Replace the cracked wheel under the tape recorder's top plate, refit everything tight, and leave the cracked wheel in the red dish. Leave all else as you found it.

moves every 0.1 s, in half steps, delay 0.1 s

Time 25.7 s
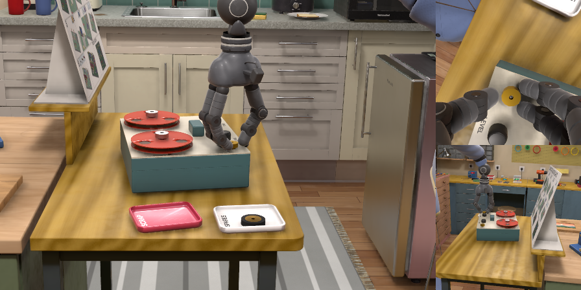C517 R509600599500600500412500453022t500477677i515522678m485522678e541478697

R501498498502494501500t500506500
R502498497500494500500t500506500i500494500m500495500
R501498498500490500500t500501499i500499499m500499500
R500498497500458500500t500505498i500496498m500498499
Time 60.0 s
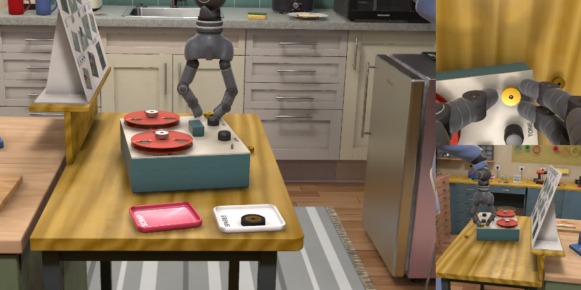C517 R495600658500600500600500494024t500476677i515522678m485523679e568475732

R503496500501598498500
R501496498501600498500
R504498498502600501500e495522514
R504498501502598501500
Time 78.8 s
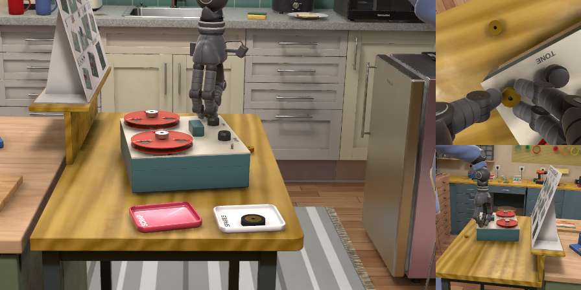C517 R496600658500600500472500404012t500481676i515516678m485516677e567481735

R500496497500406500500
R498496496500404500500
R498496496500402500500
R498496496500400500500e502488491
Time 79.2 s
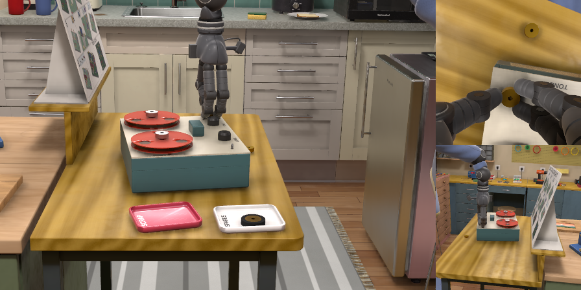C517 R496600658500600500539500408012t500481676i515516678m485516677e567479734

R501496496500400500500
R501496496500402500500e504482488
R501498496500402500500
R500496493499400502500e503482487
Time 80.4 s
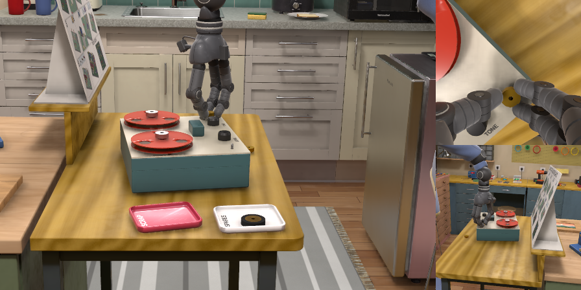C517 R496600657501600500552500586012t500482676i515516678m485516677e570467725

R504496495500396500500e505480484
R504498498498396499500e507480485
R504498498498396499500
R504496498500396500500e506480482
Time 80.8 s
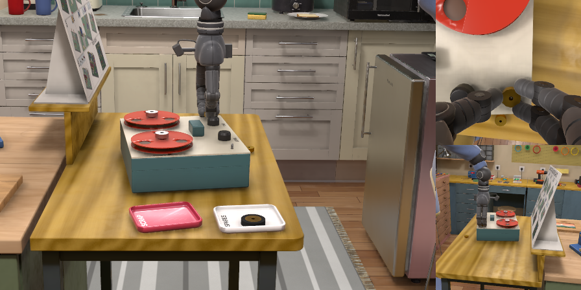C517 R496600657501600500480500598012t500482676i515516678m485516677e571462720

R504498498500398500500
R503496500499424502500
R503494500500464500500e502504507
R501492498500490500500e498514516
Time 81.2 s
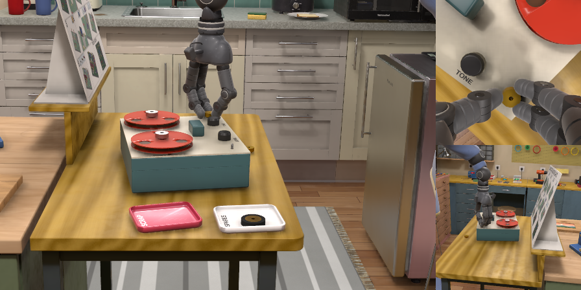C517 R497600657500600500422500563012t500482676i515516678m485516677e573458717

R500492497e494520521
R501488498e496520522
R502488497e497520520
R502490497e496516515
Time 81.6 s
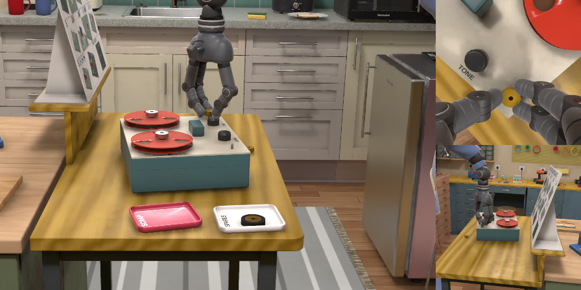C517 R497599657500600500419500559012t500482676i515516678m485516677e573460720

hold
hold
R502494497500502500500
R502476497500506500500e502512517
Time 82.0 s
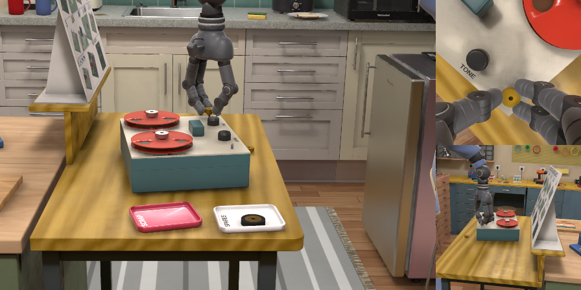C517 R497598657500600500420500560012t500482676i515516678m485516677e573462722

R500454500500518500500e506518528
R487448513500552500500e508518529
R474452528500588500500e497540540
R461468541500606500500e486552542
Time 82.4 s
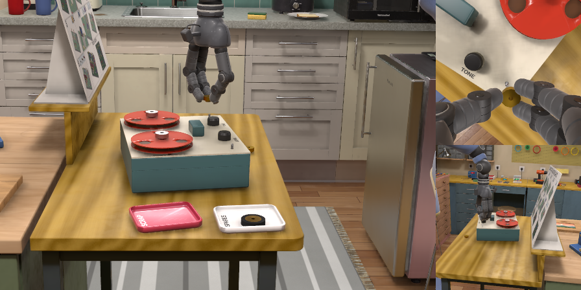C517 R495589659500600500438500578012t500482676i515516678m485516677e574464726

R454484550501608498500
R451494553503608500500
R451496553503608500500e488522509
R453498555502610501500e489518504
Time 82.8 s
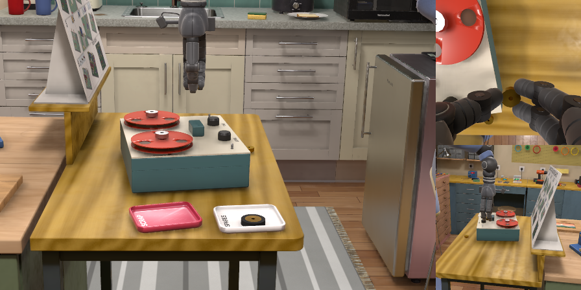C517 R485587670501600499512501599012t500482676i515516678m485516677e572473733

R451498553502610501500e484526508
R453510552502608501500e477538513
R455524549502606501500e473546515
R466548537503594500500e472554516
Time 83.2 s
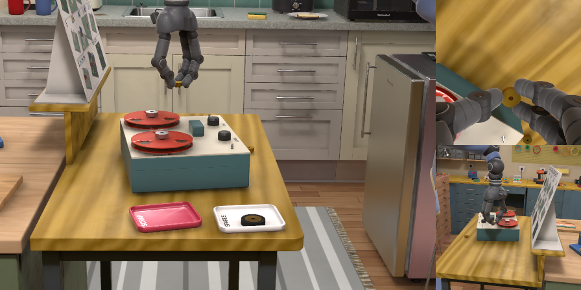C517 R475588682501600499579500562012t500482676i515516678m485516677e569478735

R479568524503574500500e471558518
R490582510502544501500e474556518
R499586502
R504580498
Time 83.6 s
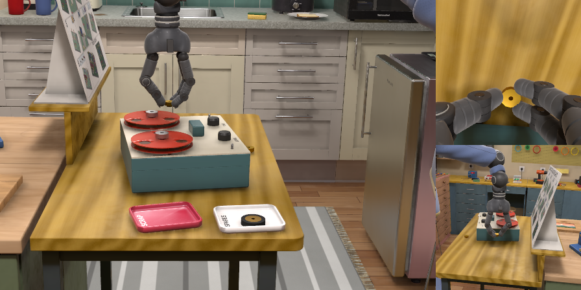C517 R470603687501600499598499521012t500482676i515516678m485516677e564488738

R502568497e482554517
R502552497e485548513
R502540497
R502526497
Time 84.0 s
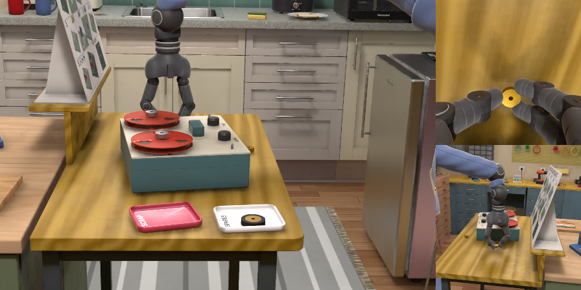C517 R470617687501600499598500521012t500482676i515516678m485516677e560498741

R502514497
hold
hold
Rt500505498i500496498m500497499
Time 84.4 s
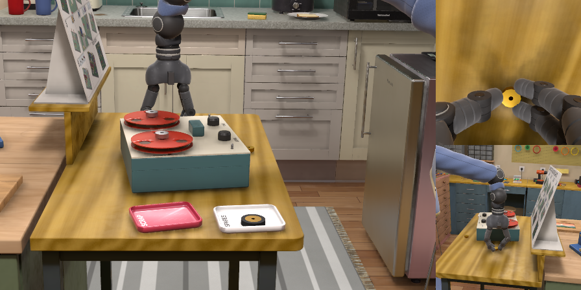C517 R470620686500600499598500521012t500482676i515516678m485516677e559500741

R501498498t500502500i500499500m500499500
R501496498t500499500i500501500m500501500
R501492498t500497500i500502500m500502500
R501478498t500496500i500503500m500503500
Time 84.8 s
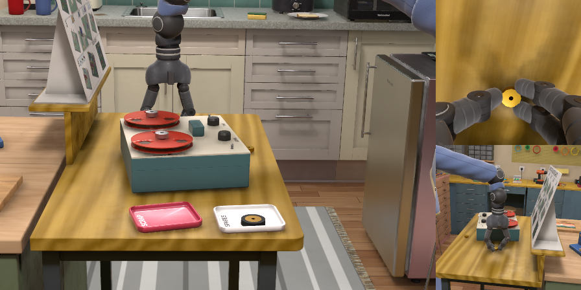C517 R470620687500600499598500521014t500481676i515517678m485517678e560500741

R502458497t500496500i500504500m500504500
R502432497t500494500i500507500m500507500
R502414497
R500406497e515454487
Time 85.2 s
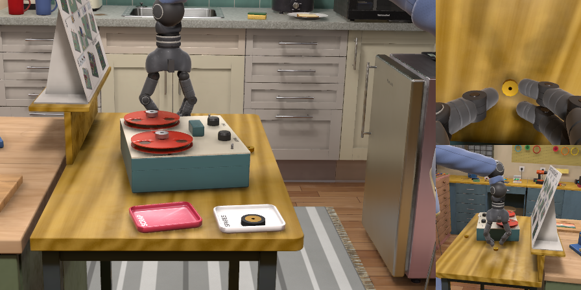C517 R471610687500600499598500521025t500475676i515523678m485523678e561497741

R500406497i500502500
R500416497e513452480
R501434498e514446473
R501460498e508460476
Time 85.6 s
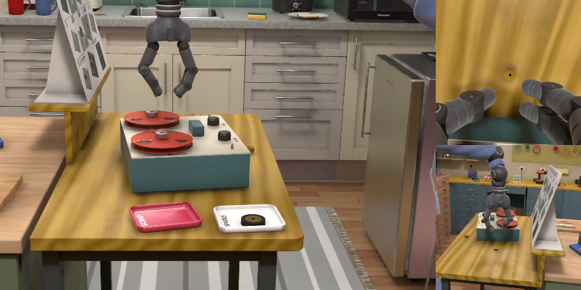C517 R470593686500600499598500521030t500473676i515526678m485525678e565487738

hold
hold
hold
Rt500499501m500501501
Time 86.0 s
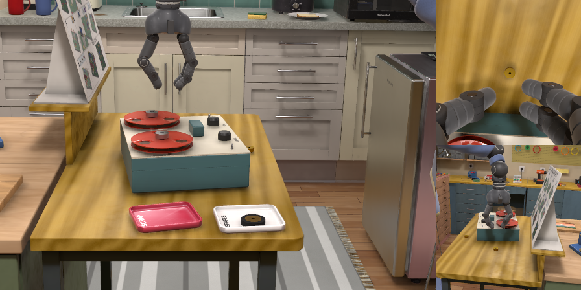C517 R470590687500600499598500521030t500473676i515526678m485525678e567481735

Rt500490504i500510503m500510503
Rt500469507i500530506m500530506
Rt500454504i500545504m500548503
Rt500449497i500553497m500549498
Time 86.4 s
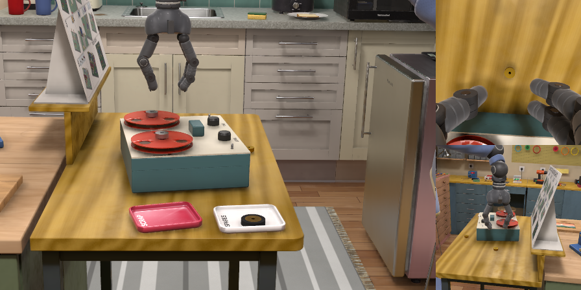C517 R470590687500600499598500521068t500454682i515544683m485544683e567481735

Ri500538494m500537494
Rt500479494m500520495
Rt500490497m500509497
hold
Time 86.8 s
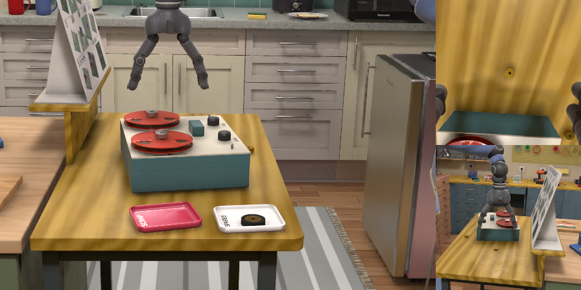C517 R470590687500600499598500521152t500410677i515589679m485588679e567481735

R502494497t500504500i500496500m500497500
R502484497502500501500t500513500i500488500m500488500
R502474494502502501500
R502474474500516500500t500510499i500490499m500490499
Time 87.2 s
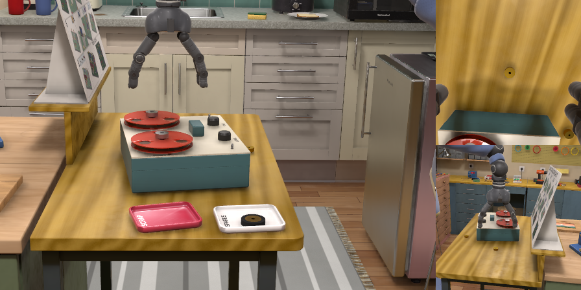C517 R470588687500600500598500521143t500416677i515581679m485581679e567480735

R504482452500534500500t500508499i500490499m500490499
R503490437501552498500t500507500i500489500m500489500e478490470
R502494428501564498500t500506500i500488500m500488500e478480460
R503494424500570500500t500507500i500487500m500488500e474490465
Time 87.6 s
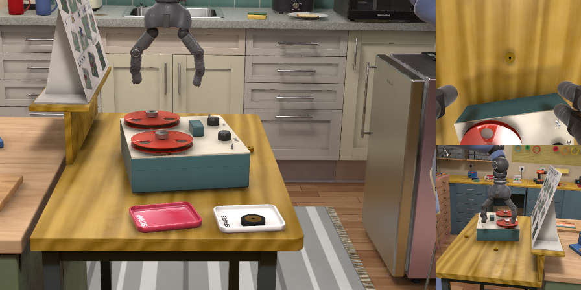C517 R471585677500600500600500493120t500426677i515568678m485569678e565479732

R504496425500572500500t500507500i500488500m500488500
R505498428500572500500t500508500i500488500m500488500e472500471
R503498427500570500500t500508500i500488500m500488500e476488462
R504496422500570500500t500509500i500488495m500488496e474496465
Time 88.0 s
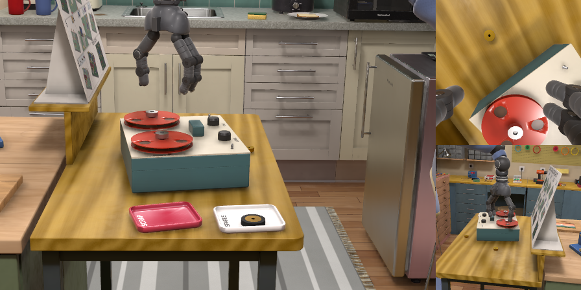C517 R471585662500600500583500444096t500435677i515554678m485554678e560477724

R504496422499572502500t500509500i500488490m500488491e470508470
R503498424499572502500t500510500i500487483m500487484e476492462
R503496427500572500500t500510500i500488487m500488486e476492459
R504496425500570500500t500511494i500491492m500490491e470506464
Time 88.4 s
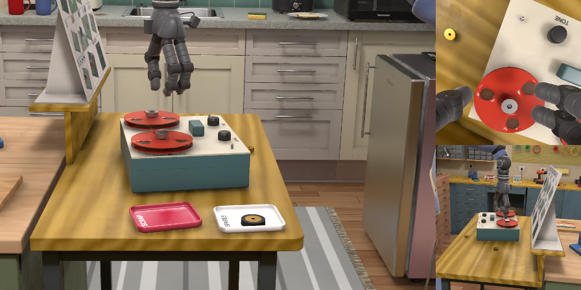C517 R471585646500600500544500410068t500446677i515536665m485537666e555474716

R504498425500570500500t500512489i500497498m500497497e467514467
R503498427500572500500t500512484i500498499m500497499e476494456
R504498425499572502500t500512487e477494455
R504496425499570502500t500506497i500498499e471508462
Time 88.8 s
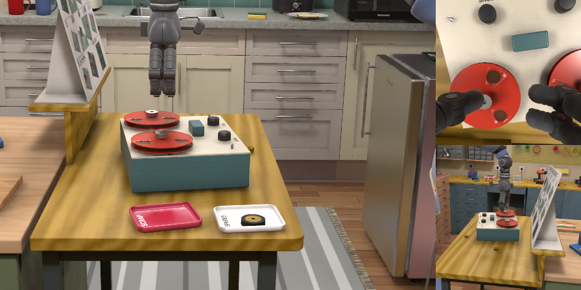C517 R472585631500600501494501400046t500462663i515531660m485531660e550473707

R504498425500570500500t500498505i500496499m500497499e467516464
R502498426500572500500t500497502i500499500m500499500e475498451
R502500426500572500500t500502496m500501500e479496449
R504500425499572502500e474510458
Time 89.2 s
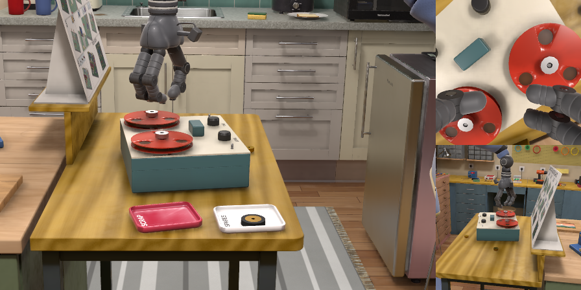C517 R472585615500600501445501416042t500464663i515528659m485528660e544473697

R505504431499570502500t500504497e476510459
R504512442499570502500t500502499m500500501e480504460
R503520457500564500500e478514473
R502524474500540500500e479524491
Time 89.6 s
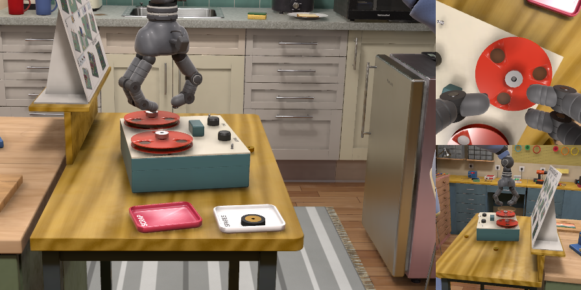C517 R473587602500600501411500454039t500468659i515529660m485530660e540473687

R501522488e484522501
R502512497499502502500e493512502
hold
Rm500500499
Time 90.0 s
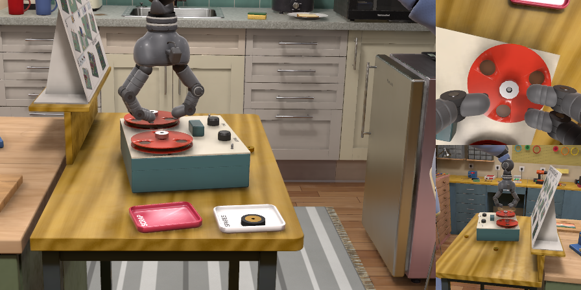C517 R473591600500600500406500465038t500468659i515529660m485530661e537476686

hold
R501500496t500504500i500496501m500495500
R502514497t500502500i500499500m500499500
R504528498t500502499m500498499
R504536498t500502500i500498500m500498500
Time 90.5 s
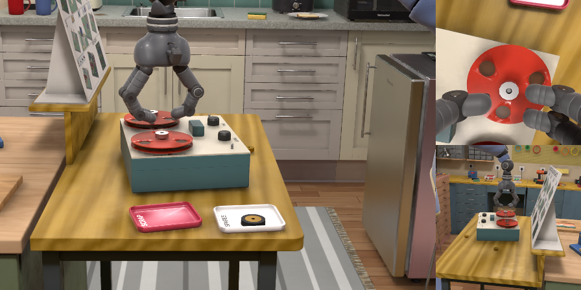C517 R473592600500600500406500465034t500471659i515527660m485527660e537477686

R502534497t500500499i500499500m500499500
R502528497500500500500t500502499i500497499m500497499
R502520497t500502500i500498500m500499500
R501508498t500501500i500499500m500499500
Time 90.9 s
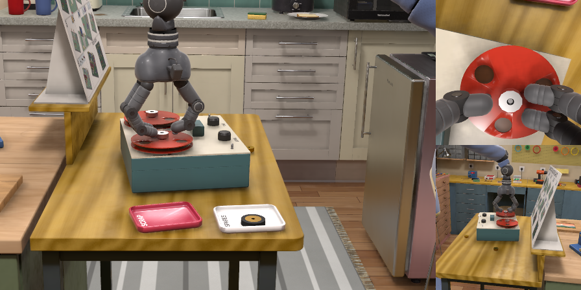C517 R473600600500600500406500465032t500472658i515526660m485526660e534481686

R501500498500500500500t500503499i500498499m500498499
Rt500500501i500499500m500499500
Rt500502500i500498500m500498500
Rt500503501i500497501m500497501
R502498497500496500500t500504501i500496501m500496501
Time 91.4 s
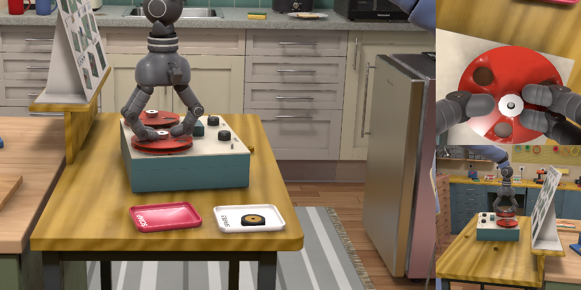C517 R473601600500600500406500465027t500474658i515524659m485524659e534482687

R502498497500494500500t500504500i500496500m500496500
R502498497500494500500t500504500i500495500m500495500
R502498497500494500500i500499500m500495500e500496493
R501498498500492500500t500499500m500499500
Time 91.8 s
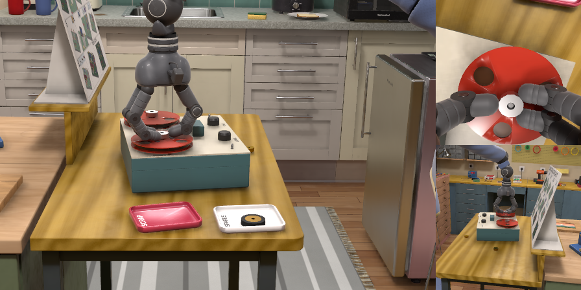C517 R474601600500600500408500462019t500478659i515520660m485520660e534482687

R501498498500486500500t500502498i500498499m500498499
R501498498500454500500t500505496i500495497m500496497
R501498498500420500500t500504498i500496498m500497498e508478483
R501496498500400500500t500504498m500497498
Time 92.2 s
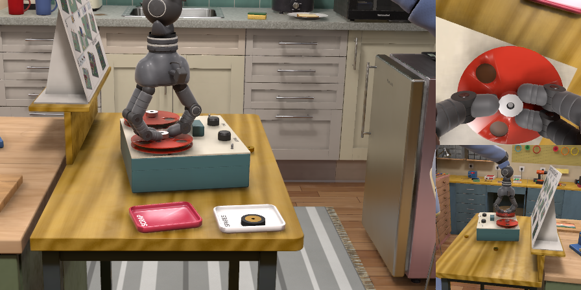C517 R473601600500600500415500447016t500479658i515518660m485518660e535480686

R501496498500396500500i500497499e514468478
R500496500500396500500t500505497i500496498m500496498
R498496499500396500500t500505498e515468474
R500496497500396500500t500507497i500494498m500494498
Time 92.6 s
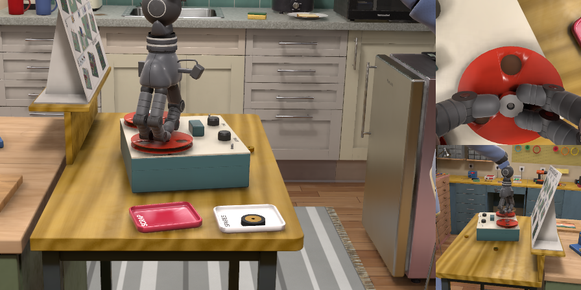C517 R473601600500600500472500404015t500480657i515518659m485518659e538473681

R500494497500396500500t500506498e515468471
R500496497500396500500t500507497
R500496497499394502500e517468468
R500496497499394502500
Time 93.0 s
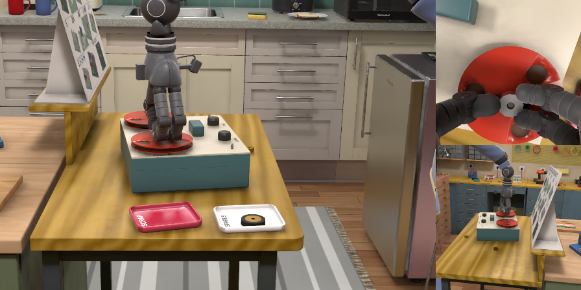C517 R473601600500600500546500411014t500480658i515517659m485517659e541466675

R501496496500392500500
R499498494500392500500e516472457
R499496494500392500500
R502496494499392502500
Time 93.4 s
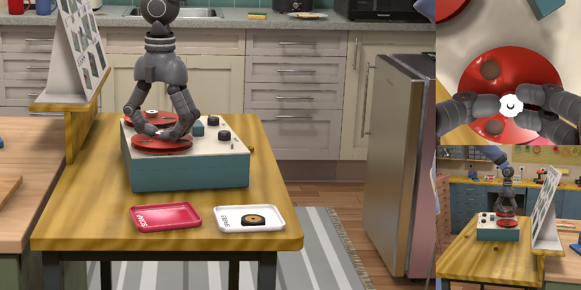C517 R472601600500600500595500469014t500480658i515517659m485517659e546459667

R502498494499392502500e517474458
R502496494500392500500
R504496495500392500500
R504496495500392500500e519478452
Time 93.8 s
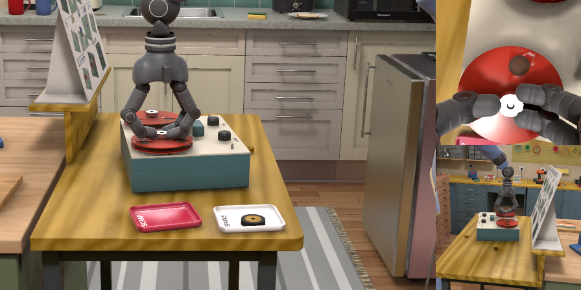C517 R472601599500600500589500545014t500480658i515517659m485517660e550453658

R504496495499390502500
R504496495500388500500
R505496496500390500500
R505496496500396500500e507494475
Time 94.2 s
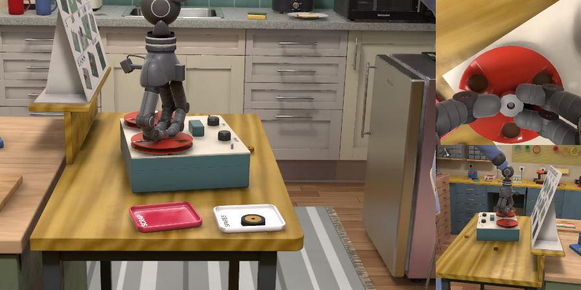C517 R473601599500600500530500595014t500481658i515517660m485517660e555448648

R504496498500400500500e498500496
R504496498500402500500e495504504
R504496498500402500500e495504504
R504496498500402500500e496504505
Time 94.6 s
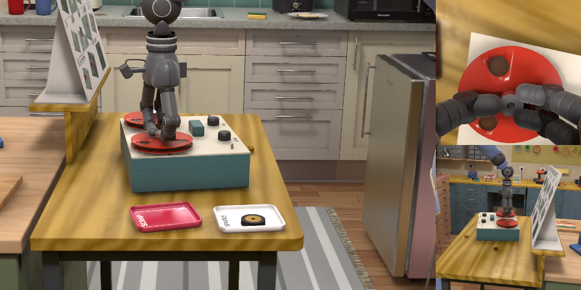C517 R473601599500600500457500590014t500481658i515517660m485517660e557446644

R503496500500402500500e496504502
R503496500500432500500
hold
R502496497500496500500
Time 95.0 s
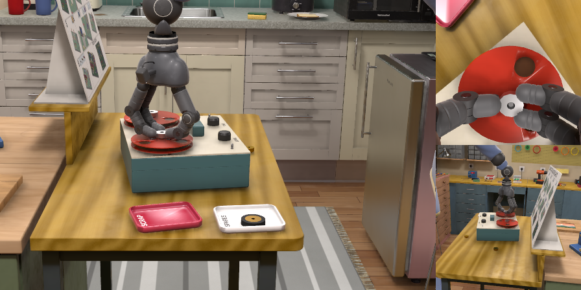C517 R473601599500600500412500547014t500481658i515517660m485517660e557446644

hold
Rt500505498
R502498497500502500500t500502499i500498499m500498499e489508511
R502498497500504500500t500499500i500501500m500501500e486512522
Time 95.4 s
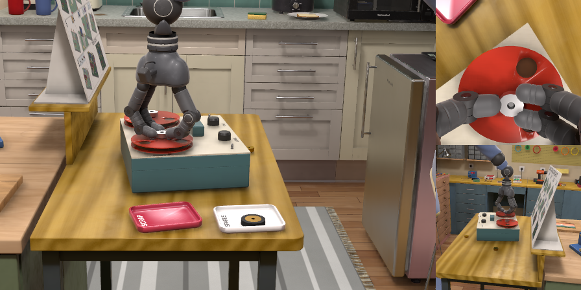C517 R473601599500600500411500546014t500481658i515517660m485517660e557446644

R501498498500506500500t500498500i500502500m500502500e488512519
R501498498500510500500t500497500i500503500m500503500e490510510
R502496497500542500500t500496500i500504500m500504500
R501496496500580500500t500496500i500505500m500505500
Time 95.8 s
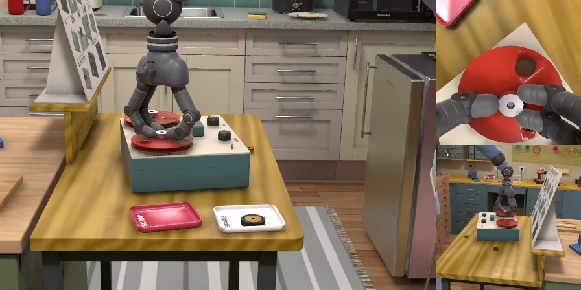C517 R473601599500600500413500550019t500478658i515520660m485520660e556447648

R500498497500604500500i500505500
R500498497502610501500i500503500m500502500
R500498497503610500500i500501500
R498496496501608498500i500499500e474532538
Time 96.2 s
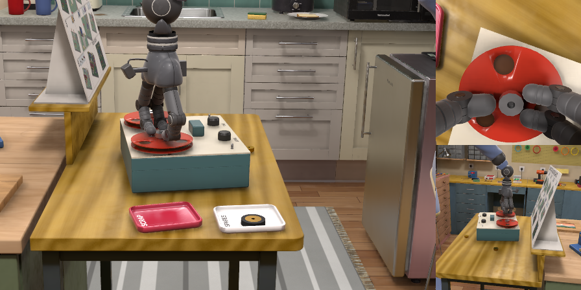C517 R473600599500600499463500593027t500475658i515525660m485524660e551452658

R498498496500610500500
R500498497502610501500
R500498500502610501500
R498498499500608500500e474536533
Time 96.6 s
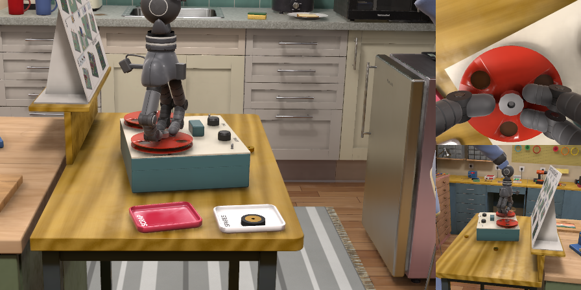C517 R473600599500600500540500591027t500474658i515524660m485524660e547458666

R500498497500606500500
R500498500500606500500
R502498501502606501500e477538530
R502498501501604498500
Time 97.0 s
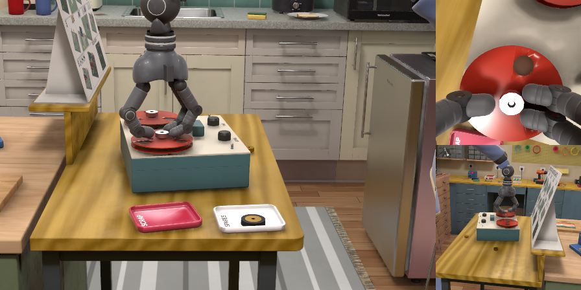C517 R472600599500600499593501536027t500474658i515524660m485524660e542465675

R502498497501604498500e479538521
R503500500500604500500
R503498500502604501500e482536524
R502498501502604501500
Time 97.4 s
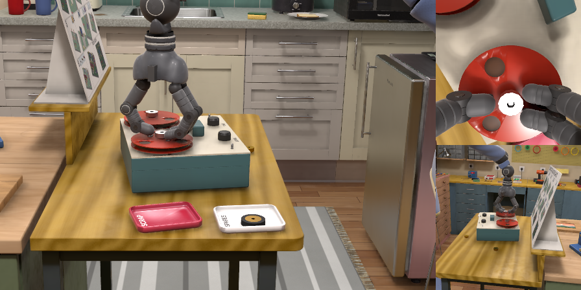C517 R472600600500600500593500462027t500474658i515524660m485524660e538473681

R504498498501604498500e481536518
R504498498500604500500
R504498498500604500500e484534518
R504498498500602500500
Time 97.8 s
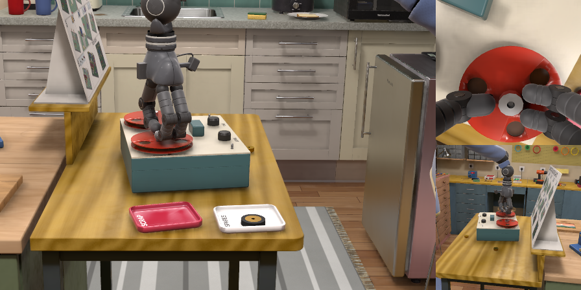C517 R472600600500600500541500409027t500474658i515524660m485524660e535480685

R504498498500600500500
R504498498500600500500e486534512
R505498496501600498500
R504498495501600498500
